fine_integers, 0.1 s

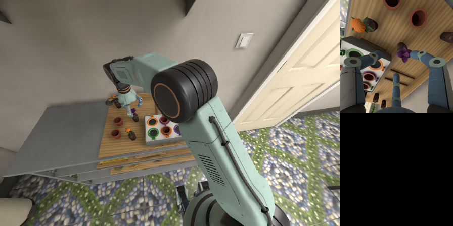R 495 346 165, 4 3 -100, 100 0 4, 70, tips 0 -43 146, 37 22 147, -37 22 146. Base. Camera 48 198 668, 60 -10 -79, -16 -99 0
49521,34589,16463,22102,22150,755,7007,0,-4299,14623,3718,2161,14680,-3734,2156,14635,0,0,0

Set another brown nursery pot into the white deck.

50377,39853,15871,22575,21839,784,7012,0,-4327,14629,3792,2202,14683,-3721,2158,14632,0,10,0
